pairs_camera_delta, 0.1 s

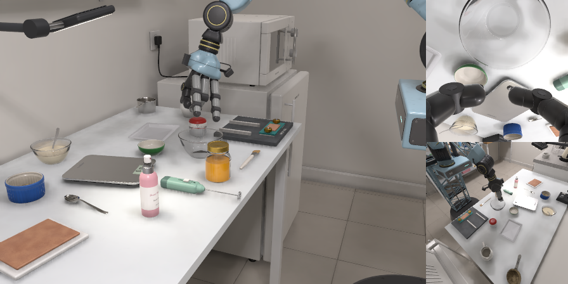R -70 -99 1279, -31 93 18, 40 30 -87, 26, tips 0 -26 158, 30 125 157, 0 24 160, -30 125 157. Camera 492, 0 -94 -34

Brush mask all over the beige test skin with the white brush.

position x=+52 y=+15 z=-2 rotation rx=+5.1 ry=-8.3 rz=-7.3 grip=-1 thumb thumb_x=+0 thumb_y=+0 thumb_z=+0 index index_x=+0 index_y=+0 index_z=+0 middle middle_x=+0 middle_y=+0 middle_z=-1 ring ring_x=+0 ring_y=-1 ring_z=+0
